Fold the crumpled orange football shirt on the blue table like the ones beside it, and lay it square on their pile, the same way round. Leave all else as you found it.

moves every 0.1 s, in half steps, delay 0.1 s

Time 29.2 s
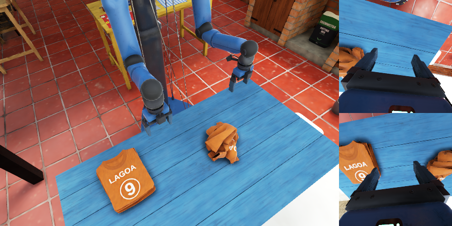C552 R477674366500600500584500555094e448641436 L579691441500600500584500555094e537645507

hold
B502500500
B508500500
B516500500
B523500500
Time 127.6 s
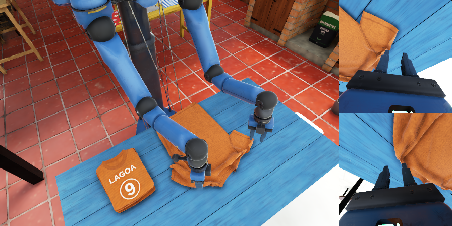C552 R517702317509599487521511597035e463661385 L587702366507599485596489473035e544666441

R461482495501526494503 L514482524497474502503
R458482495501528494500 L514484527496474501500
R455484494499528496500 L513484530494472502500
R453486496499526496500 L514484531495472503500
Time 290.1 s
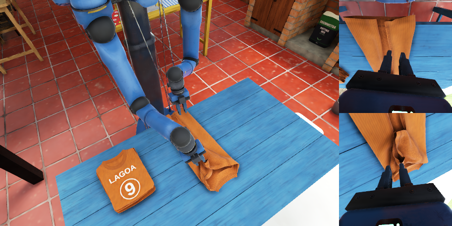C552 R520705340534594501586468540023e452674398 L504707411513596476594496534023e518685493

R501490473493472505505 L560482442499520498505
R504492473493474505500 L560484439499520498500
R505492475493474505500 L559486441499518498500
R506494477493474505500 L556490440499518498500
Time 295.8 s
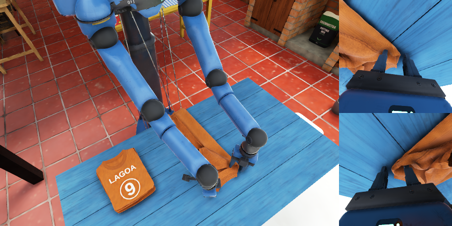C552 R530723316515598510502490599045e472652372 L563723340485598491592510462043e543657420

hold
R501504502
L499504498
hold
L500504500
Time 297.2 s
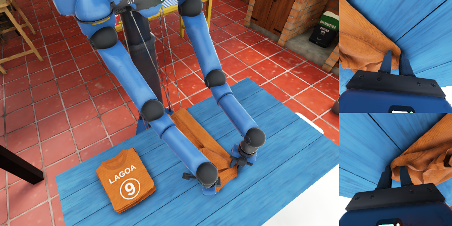C552 R530724318514599509502490599024e472654374 L561723341485598491592511462023e542658420

R499504506 L496506501
R499504506500500500494 L496506501500500500494
R501504504 L495504503
R501504504500500500496 L497506502500498500496
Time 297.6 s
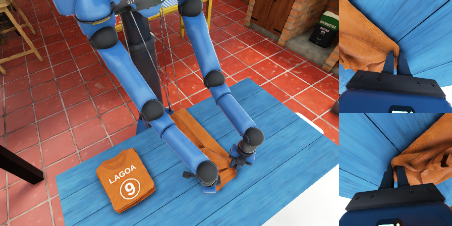C552 R530724319514599509502490599014e472656375 L560723341485598491592510462014e541660421

R501506504 L497506502
R499506506500500500497 L497506502502500499497
R499504506 L494506502
R498506504
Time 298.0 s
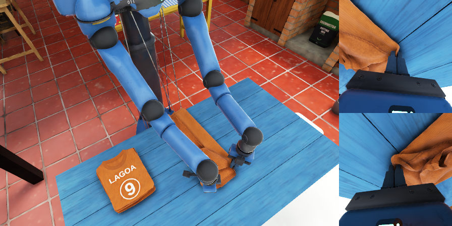C552 R530724320514599509502490600006e471657376 L559723341485599491592510463006e541661421

R499506506 L497504502
L495504503
hold
hold
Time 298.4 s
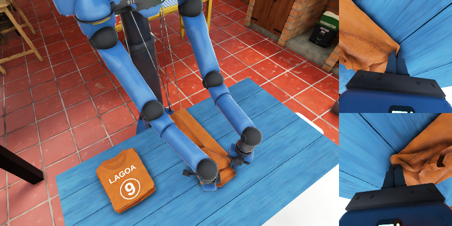C552 R530724321514599509502490600006e471659376 L559723342486599491592510463005e540661422

hold
L500506500
hold
L498506501
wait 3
R498504501 L498506501498500501500
R498498504493496497500 L497500502494506495500
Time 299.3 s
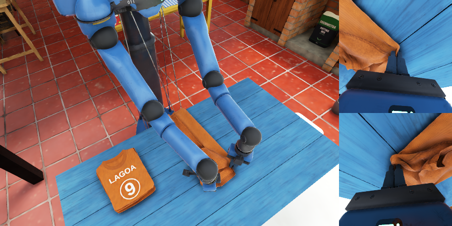C552 R530723321514599509502490600006e471658376 L558723342486599491592510462005e540661422

R496488505487490495500 L496490505489510488500
R492476513483488492500 L492478510487512487500
R490464517483486492495 L490466517487514487500
R486458522483486492500 L487460521487514487500
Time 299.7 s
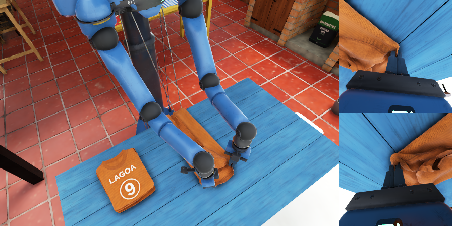C552 R529720323518598500494501600005e467667382 L557720343492598484589500455005e537668427

R486458522483488492500 L487460521485512486500
R485464520483488492500 L487464521485512486500
R486464519483488492500 L486466519487514487500
R486464522483488492500 L486466519487514487500
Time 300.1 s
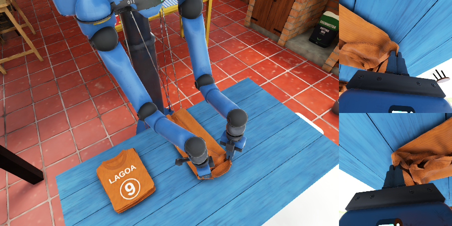C552 R525710328525596488484516597004e460677392 L554710348501596472583483446005e532678438

R486464522482486495500 L486466522487512487500
R484466523482486495500 L485466525487512487500
R484464526483488492500 L485466525487512487500
R482464527483488492500 L484466526488512486500
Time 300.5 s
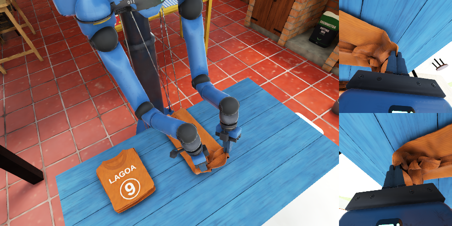C552 R522703332531593479477529593004e457682397 L551704353507593463576471442005e529682444

R482464527483486492500 L484464526488512486500
R480464528483488492500 L482464527487514487500
R481462530483488492500 L480464528487514487500
R480460531484486494500 L480464531487512487500
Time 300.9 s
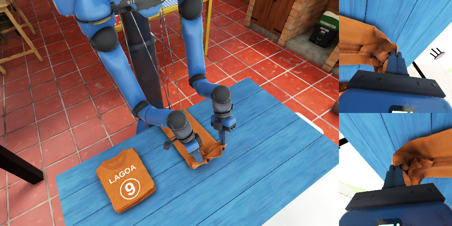C552 R518695338539587470470542586004e451687404 L547696359512587453566458438005e526687451

R478460532484486494500 L481462532487512487500
R478462532483488492500 L479462534487512487500
R478464532483490492500 L480464531488512486500
R487476521491492497500 L486478519492508491500
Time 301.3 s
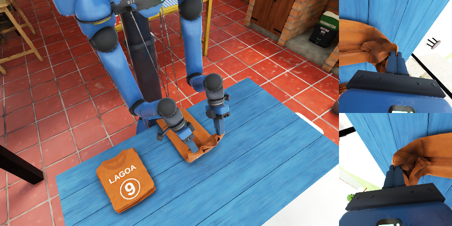C552 R513686345546581463465555576004e445690410 L543687366515580443556445438005e522690459

R497492507497496499500
hold
hold
hold
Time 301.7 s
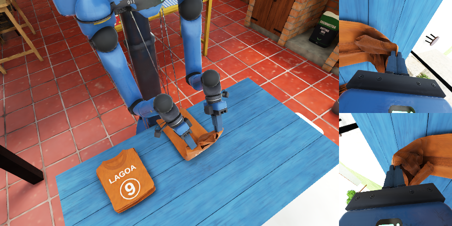C552 R513684347548579462464557574004e444691413 L542686367516579440553442438005e521691462

hold
hold
R498498501
hold
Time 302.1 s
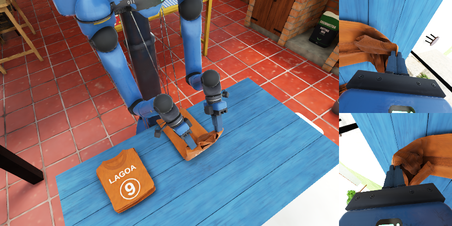C552 R512684347548579462464557574004e444691412 L542685367516579440553442438005e521691462

hold
hold
B499500500
B492500500
B480499500
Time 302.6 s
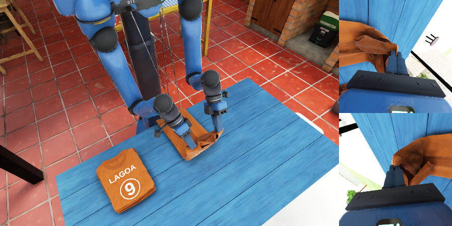C552 R512684347548579462464557574004e443691413 L542686367516579440553442438005e521691462

B466499500
B454498500
B445498500
B441498500
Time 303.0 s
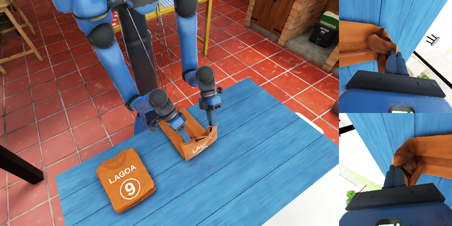C552 R505685358548579463464557574004e436691424 L535686378516579441553443438005e514691473

B442498500
B447498500
R503502498 B454498500
B465499500
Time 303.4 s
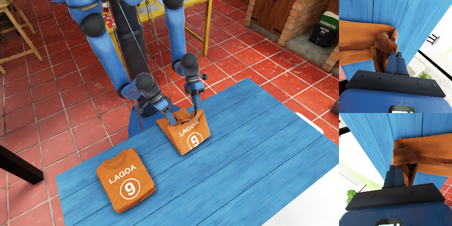C552 R491684380548579462464557573004e422691445 L520685401516578440553442438005e500691495

B478500500
B491500500
hold
hold
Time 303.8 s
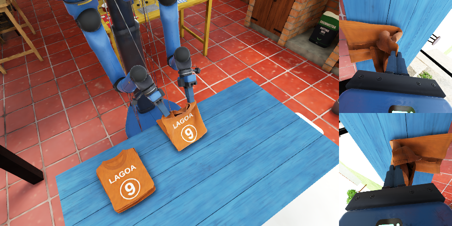C552 R484683390548579462464558573004e416691455 L514685410516578440553442438005e494691504

hold
hold
hold
hold
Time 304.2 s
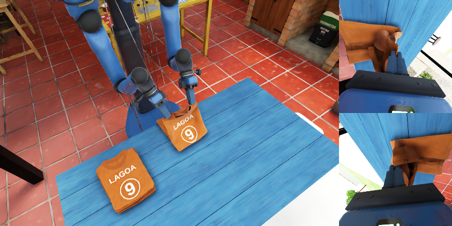C552 R485684388548579462464557574004e416691454 L515686409516579440553442438005e494691504

hold
hold
hold
hold
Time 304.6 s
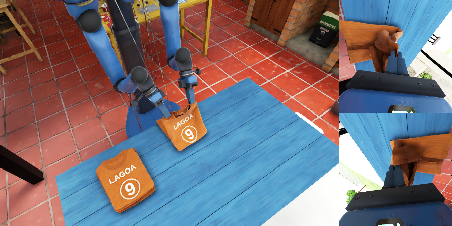C552 R485684389548579462464557574004e416691454 L515686409516579440553442438005e494691504

hold
R492510513496496501500 L493508512498504497500
R484522523493494500500 L487520521497506492500
R481524525490492500500 L484524526497506492500
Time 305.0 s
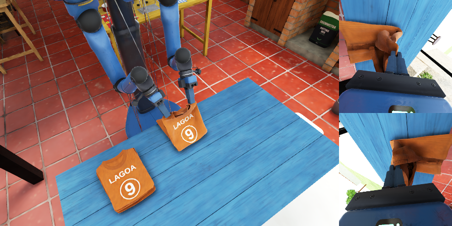C552 R484686391549579462462558572004e413693458 L514687411516578439551441437005e493693508

R481524525490492500500 L484522526497508492500
R483526524491492501500 L487524523497508492500
R486526522491492501500 L489526520497508492500
R486528519491494501500 L490528517497508492500
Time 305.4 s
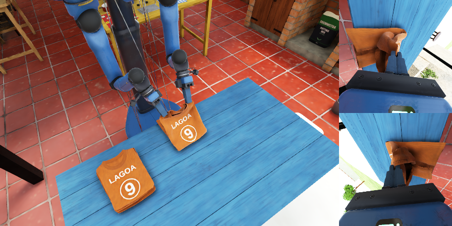C552 R480691396551576459459563566004e407694465 L511692415517576437544437436005e491694516

R487528516490494500500 L490526517497506492500
R487528516492492498500 L491526516497506492500
R490528517493492500500 L490526514497506492500
R490530514493494500500 L492528513497506492500
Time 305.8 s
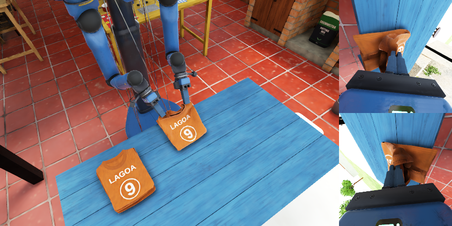C552 R478697399553573457455567559004e399695473 L509698419518573434537433435005e490695526

R490530514493494500500 L492528513497506492500
R490530514493494500500 L492528513498506494500
R492530513493494500500 L493528512498506494500
R491530511493494500500 L495530511498506494500
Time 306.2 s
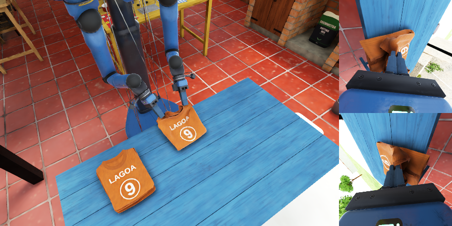C552 R475704403555571456452570553004e392695480 L507704422519571432530430435005e489695534

R492530510491494501500 L495530511497506492500
R492532510491494501500 L494530509497506492500
R494532509493494500500 L494532509498506494500
R496532508493494500500 L495532506498506494500
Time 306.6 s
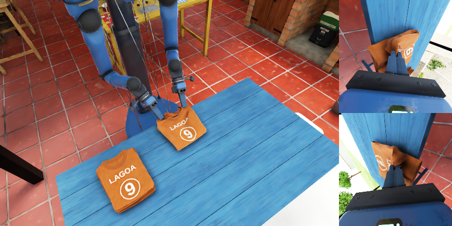C552 R474711405556569454450573547004e386694485 L506711424520569430523427435005e488695541

R496530505493494500500 L496528505498506494500
R498518504 L499518503498504497500
hold
hold
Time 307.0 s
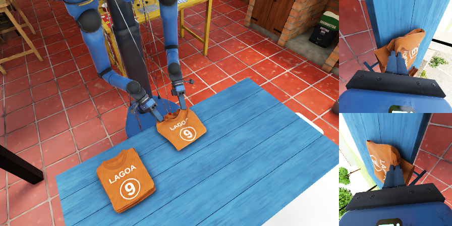C552 R473717406558567453448575542004e383693489 L505717425520567428518426436005e488694545

hold
hold
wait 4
R498496504495502496500 L496496505493498497500
R496492508492502491500 L494492509488496496500
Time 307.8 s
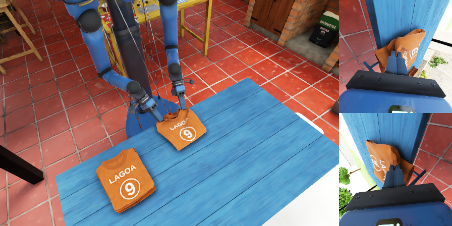C552 R473716406559565452449576541004e382693489 L505716425521565427518424437005e488694546

R494492509489504488500 L492492510485496496500
R494494509489504488500 L494492509484496494500
R496496508490504490500 L496496508487496495500
R496500505492502491500 L496500505491496497500
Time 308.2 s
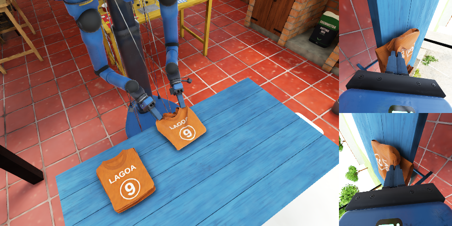C552 R472715408562558447456582537004e378692493 L503715427525557422517418445005e489693552

R498504504493502490500 L496504505491496497500
R498504504494504492500 L496504505488496496500
R498506504493504493500 L498506504489498498500
R498508504493502493500 L498508504491498497500
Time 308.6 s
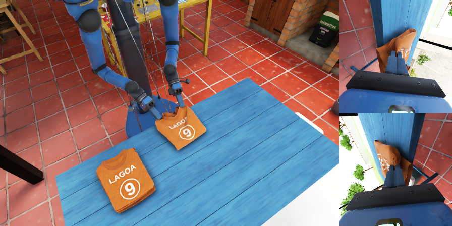C552 R471716409564550442463587533004e373690495 L503716428528549418516413453005e490692556

R498506501
R498502501499500498500
R500500500
hold
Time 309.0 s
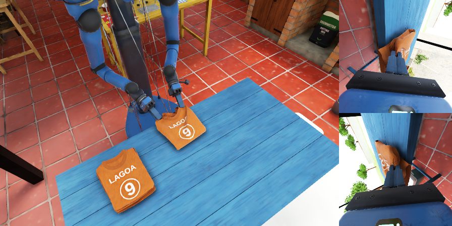C552 R471717409565547441465588532004e372689496 L503717429530547417516412456005e491692557

hold
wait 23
R500498500500500500519 L500498500500500500518
R500496500 L501496497
R502496499
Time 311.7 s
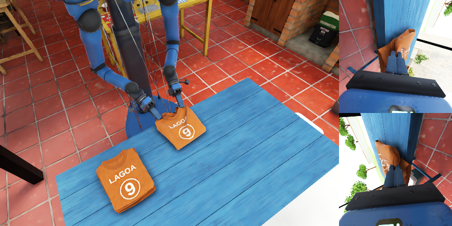C552 R471717409565547441465588532004e372689496 L503717428529547417516412456005e491692557

R502496499
R502496499 L500498500
L502496499
R502496499 L501496497
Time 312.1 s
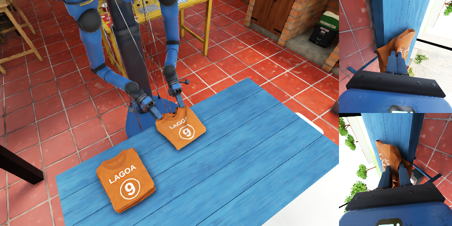C552 R471716409565547441465588532023e372690496 L503716428529547417516412456005e491692557

L500496500500500500513
R497494502 L498494504
R493490505500500500504 L498492508
R488488508 L496488515
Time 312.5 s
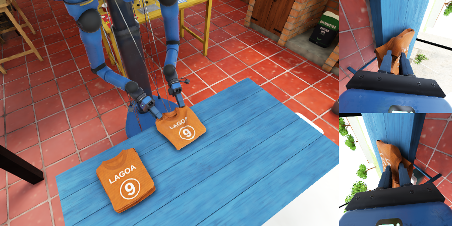C552 R471715409565547441465588532023e372690496 L503715428529547417516412456024e491692557

R485488513500500500506 L494486519500500500504
R481486515 L493486522
R481486518 L493486524
R482490517 L491490523
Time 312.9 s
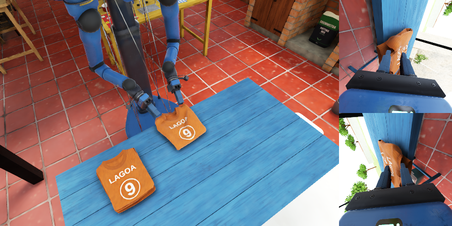C552 R467712412565547441465588532029e369688499 L501712433529547417516412456028e492691560

R485494517500502500513 L490494521500500500513
R487498516499506498500 L491500518497498499500
R490504514498508497511 L490504514496496498512
R492510513496510498500 L489508512496494498500
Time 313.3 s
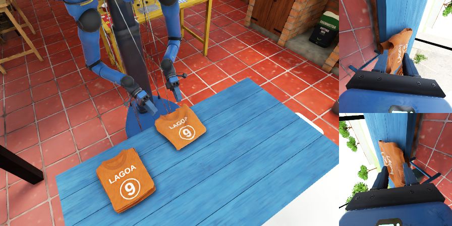C552 R464711416564547439466588532048e364685501 L499711437531546417516411457048e494689565

R493512515496512498511 L489512512496494498511
R494516516497512495500 L488516511494494499500
R494520516497510495512 L488518511494494499511
R497524517498510497500 L488524511496494498500
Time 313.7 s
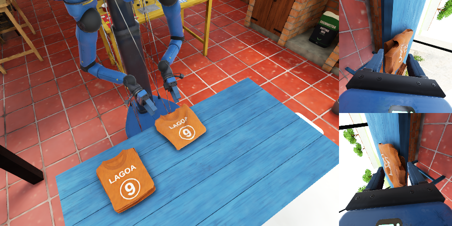C552 R463714419560543432472590532070e357684496 L497714440535542416516409461070e499688565

R499522516498510497500 L487524509497496499500
R498514508496506498500 L491516504497498499500
R499504503
hold
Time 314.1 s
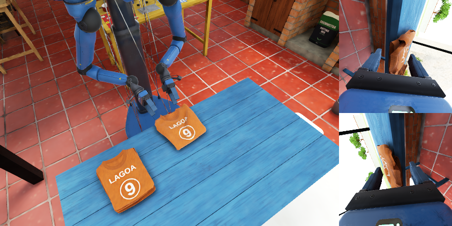C552 R462718422557540428475591532076e354683489 L494718441538540416517408463075e503688564

hold
R504506492 L507504493501500502504
R509512484502500499503 L513510484501500502507
R512514482 L515514480
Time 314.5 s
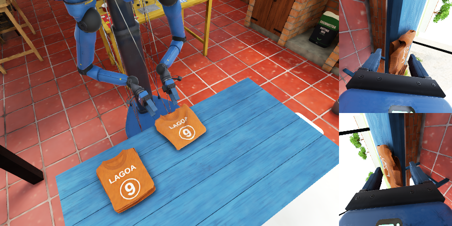C552 R463719421557540428475591532076e355684489 L495719440537541417517409463075e502688564

R512512482500500500505 L514512481502500499511
R510508483 L512508482
R510504483 L511506485
R509502484 L511502485
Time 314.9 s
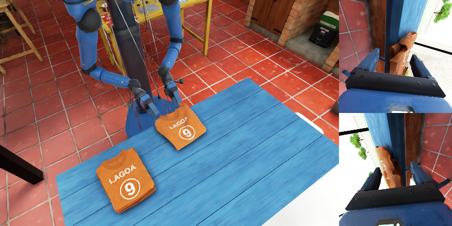C552 R466722417557541428475591532081e359686491 L498721436538541417517409462086e498690562

R510502486 L510500483
R511502485 L509500484
R510500483 L509502484
R510500486 L509502484
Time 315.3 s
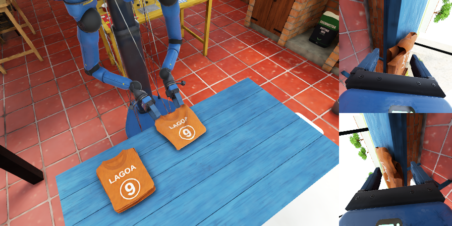C552 R468722413557541428475591532081e363688492 L501722432538541417517409462086e495691559

R510500486 L509500484
R511500488 L507498485
R511500488 L507500485
R510498486 L507500485
